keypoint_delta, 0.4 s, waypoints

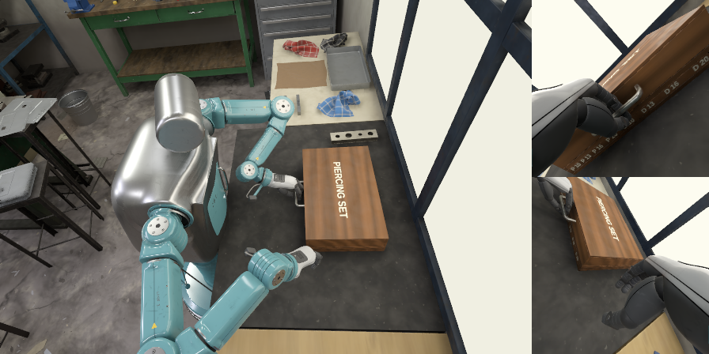R 0 852 350, 0 100 0, 80 0 60, 49, tips 15 15 125, 21 78 126, 4 79 126. L 1 960 684, 38 93 -1, -92 38 4, 0, tips 15 -47 122, 23 -53 125, 4 -46 123. Base. Camera 1005, -9 77 63, 99 12 0

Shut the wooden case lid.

R501500500503500503496500498t500500500i500500500m500500500 L499495500481508500514495498t499521502i500486500m499484502 B500500500
